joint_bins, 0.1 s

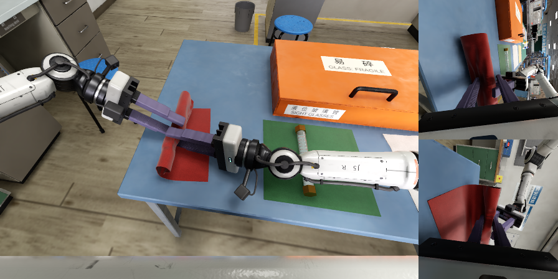R joints 57 41 -96 113 -71 -11 -143, 424 86 68, 35 93 -14, 2 14 99, 24. L joints 65 51 -76 90 -49 62 11, 457 88 68, -12 -84 -53, -8 -53 85, 50. Torso joints 300. Base. Head 0 55. Camera 142 0 458, 57 0 -82, 0 -100 0

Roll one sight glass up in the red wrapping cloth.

128 128 128 128 128 128 128 34 128 128 128 128 128 128 128 84 128 128 128 128 128 128
